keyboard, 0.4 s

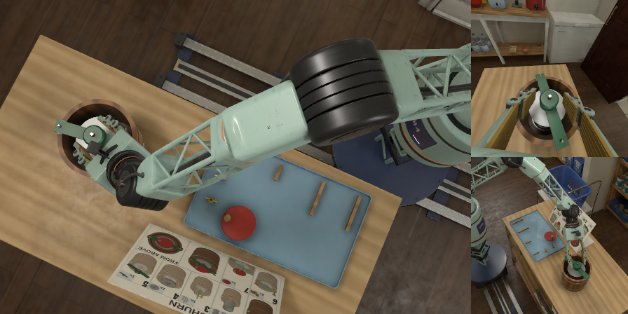R -342 1255 230, -50 75 44, 65 0 76, 75. Base. Camera 1506, 1 99 14, 100 -1 0

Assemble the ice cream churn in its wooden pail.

> d30 r40 s14 k2 q1 l2 x35
